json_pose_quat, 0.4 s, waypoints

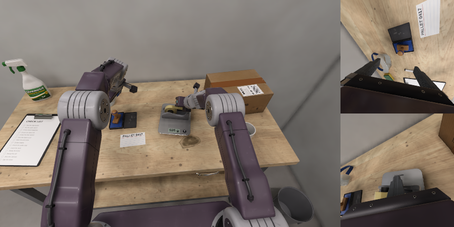R 702 -115 63, 62 26 -74, 4 -95 -30, 0. L 648 216 183, 35 32 -88, -86 49 -16, 110. Camera 23 -7 773, 66 -6 -75, -9 -100 0
{"right": {"position": [0.702, -0.115, 0.063], "rotation": [0.149, -0.932, 0.031, -0.328], "gripper": 0.000}, "left": {"position": [0.648, 0.216, 0.183], "rotation": [0.237, -0.502, 0.831, 0.047], "gripper": 0.110}}

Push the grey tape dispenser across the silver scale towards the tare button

{"right": {"position": [0.685, -0.111, 0.061], "rotation": [0.149, -0.933, 0.029, -0.326]}}
